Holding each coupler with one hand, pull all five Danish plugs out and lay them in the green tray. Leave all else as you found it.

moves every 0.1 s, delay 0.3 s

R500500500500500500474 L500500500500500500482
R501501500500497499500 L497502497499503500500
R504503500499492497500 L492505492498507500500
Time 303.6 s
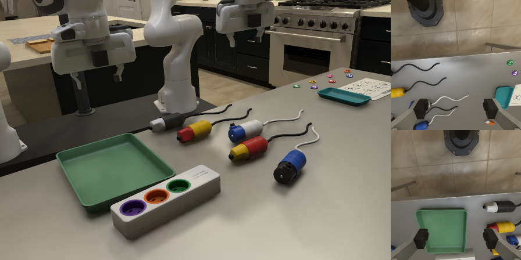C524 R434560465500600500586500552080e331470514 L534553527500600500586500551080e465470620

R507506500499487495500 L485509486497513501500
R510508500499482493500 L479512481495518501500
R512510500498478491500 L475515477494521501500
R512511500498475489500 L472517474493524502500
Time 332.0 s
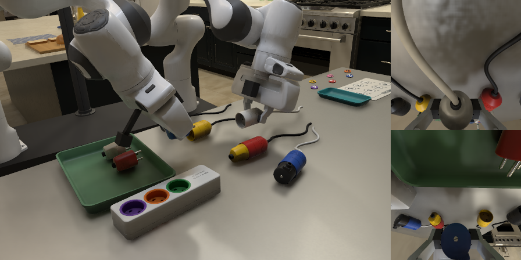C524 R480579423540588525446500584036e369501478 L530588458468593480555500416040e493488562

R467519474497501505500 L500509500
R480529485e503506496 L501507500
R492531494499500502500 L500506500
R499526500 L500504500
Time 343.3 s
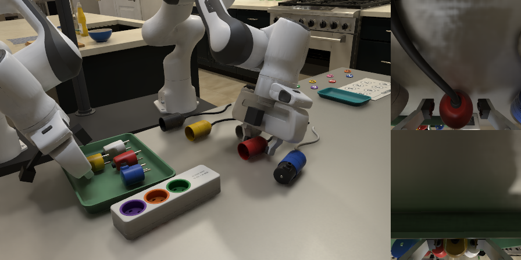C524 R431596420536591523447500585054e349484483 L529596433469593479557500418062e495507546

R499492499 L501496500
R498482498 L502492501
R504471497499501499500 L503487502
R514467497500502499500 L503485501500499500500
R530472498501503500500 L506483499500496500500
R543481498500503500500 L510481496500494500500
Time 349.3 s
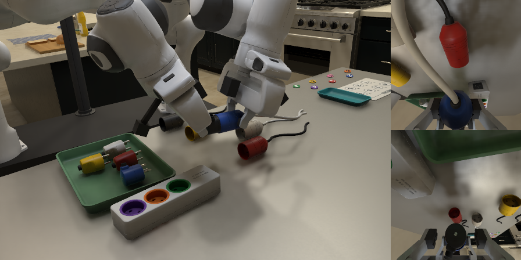C524 R496574419542589518462500592054e376510477 L515576427466593485539499408040e491505545

R507502503500500499460
R504501502500500499460
R501502501500500500460
R501500500500500500460
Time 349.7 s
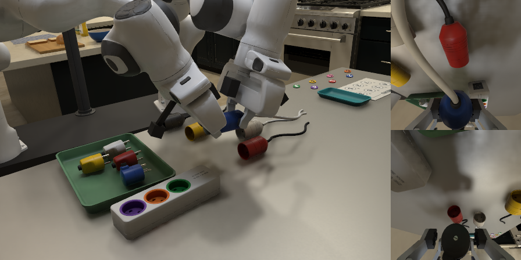C524 R502576422542589518461500592054e380517477 L515576427466593485539499408040e491505545

R501499500500500500490
R500499500500500500490
R500500500500500500490
R500499500
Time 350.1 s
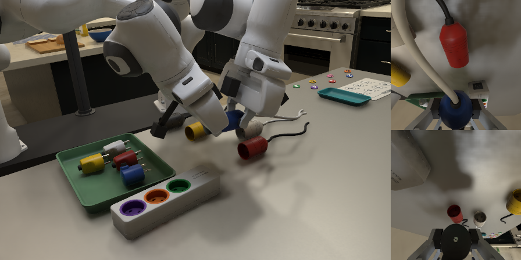C524 R503577422543589518461500592036e381518477 L516576427466593485539499408040e491505545

hold
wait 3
R494500497
R487500494
R482500492
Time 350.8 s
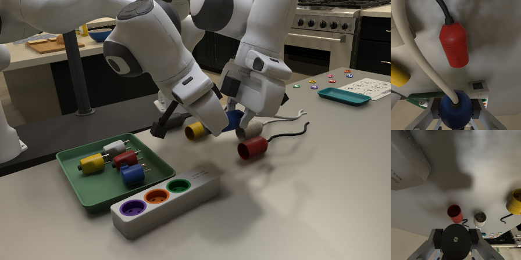C524 R503576422542589518461500592036e381518477 L516576427466593485539499408040e491505545

R481500490 L507500502500500500500
R479500488
R476500485 L516500503
R474500483
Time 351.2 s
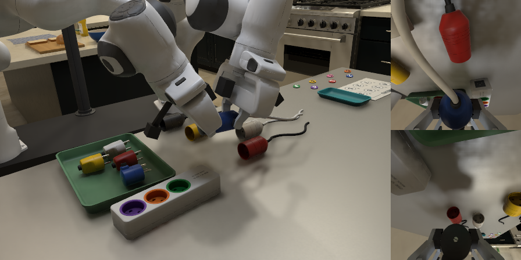C524 R500577421543589518461500592036e379514477 L512576427465593485538500408040e490505545

R474500482
R485499490
R497500501
hold
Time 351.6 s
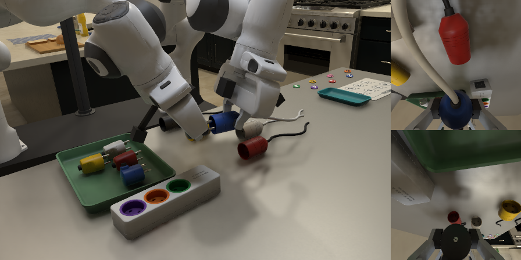C524 R491577417543589517461501592036e375509477 L515576427466593485539500408040e491505545

hold
hold
hold
R492500498 L506500497500498500500
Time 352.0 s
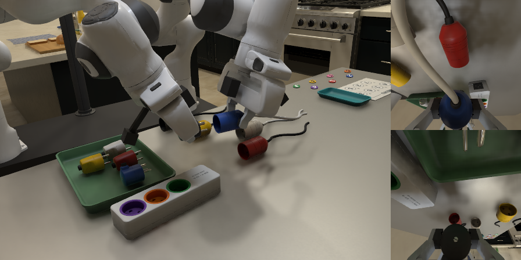C524 R489577416543589518461500592036e373507476 L515576427465593485539500408040e491505545

R483500496500499500500 L512500495500495500500
R473499492500498500500e487483503 L519500493501492500500
R466500493500497501500 L523500490500490500500
R459499490500497501500 L528500487500488500500
R453500489500496501500 L532500486499487500500
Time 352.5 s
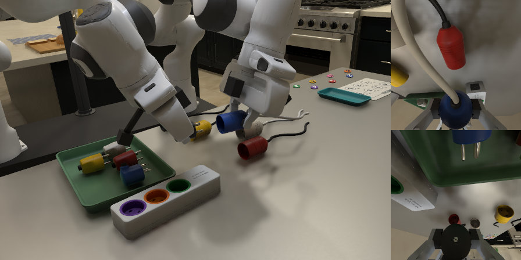C524 R485577415543589518460501592036e371505476 L518576426466593484542500409040e492507545

R452500488500496501500 L536501485499486500500
R452500489500496502500 L536503485499485500500
R452501488500496502500 L532511486500485500500
R453506488501496502500 L526520488500486500500
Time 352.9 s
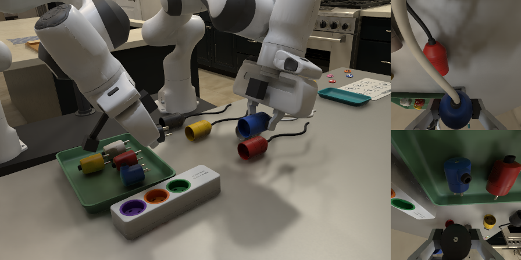C524 R468577411542589519456501590036e362495478 L530576421469593479557500418040e497516541

R463519490501496501500 L516528492499487500500
R475532494500497501500 L507532497499488500500
R487536498500498501500 L500527498499492499500
R497531499500499501500 L500525499
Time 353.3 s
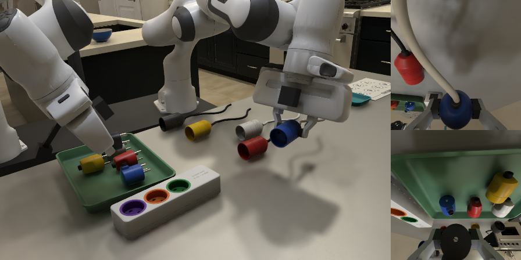C524 R447578407539590521450501587036e353488479 L544580415475593473574500433040e505537537

R501523500 L500519500500500500500
R500514500500500500518 L499511500500500500522
R499506500 L500504500500500500500
R500504500 L499502500
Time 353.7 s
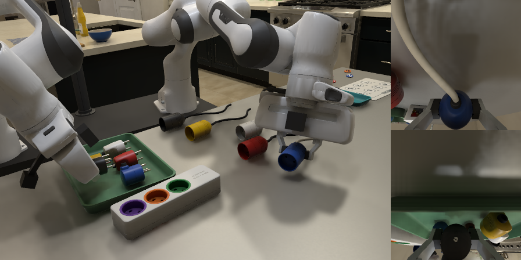C524 R440592405537590523447500585036e353491475 L546592414479593469582500443040e503535537

hold
R500500500 L500500500
hold
L500501500
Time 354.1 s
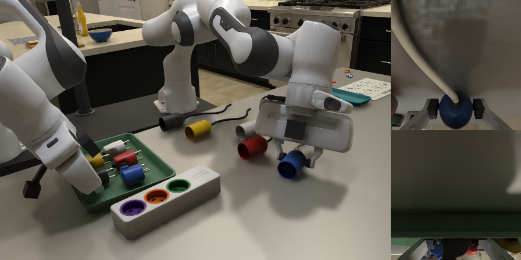C524 R440595405537590523447500585053e354493473 L546595413478593469582500442049e503537536

hold
hold
hold
R499493499 L501493501
R497485499 L502485503
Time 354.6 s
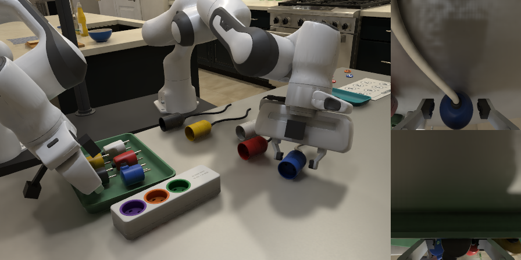C524 R440596405537590523447500585054e354493473 L546596414478593469582500442062e503537536

R494476498 L502475505
R493472499 L501470507
R490466501 L500465512
R487463504 L499461515
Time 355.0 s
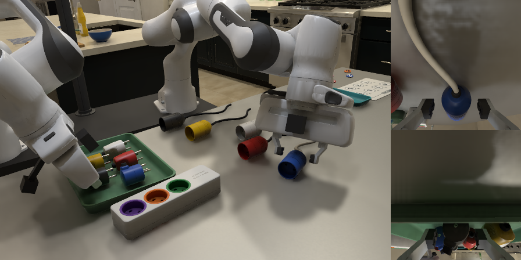C524 R439591405537590523447500585054e353491474 L546591414478593469582500442062e503534537

R486465505 L497463516
R488471506 L497470515
R491478506 L498479512
R493484504 L498484509
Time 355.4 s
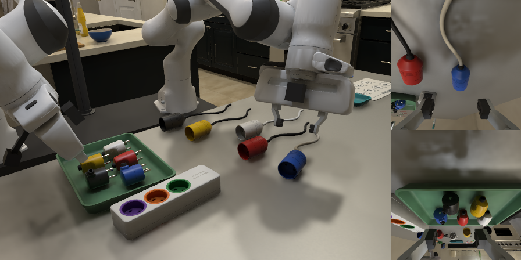C524 R435576406538590523448500585054e348485480 L546576420478593469582500442062e502520541

R496492502 L498492505
hold
hold
hold
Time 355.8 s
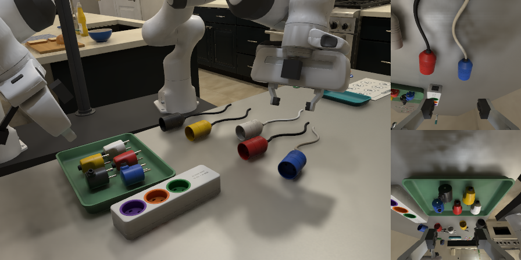C524 R431568408538590523447500585054e343480485 L545567424478593469582500442062e499509545

hold
hold
hold
hold
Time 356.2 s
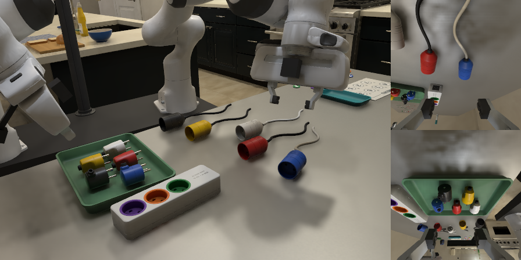C524 R431567408537590523447500585054e343480485 L545567425478593469582500442062e499509546

hold
hold
hold
hold
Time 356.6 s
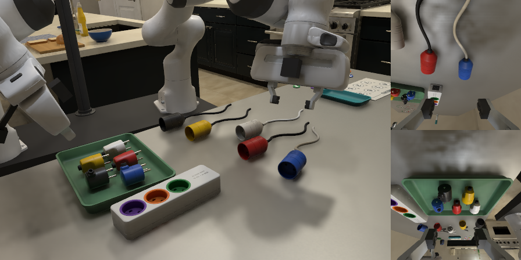C524 R431567408537590523447500585054e343480485 L545567425478593470582500442062e499509546

hold
hold
hold
hold
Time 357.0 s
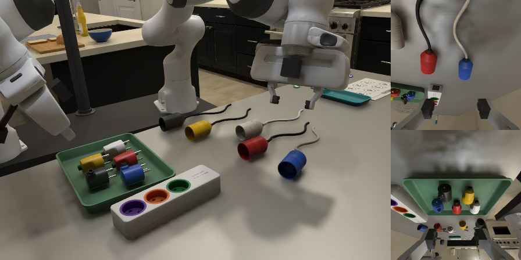C524 R431567408537590523447500585054e343480485 L545567425478593470582500442062e499509546

done
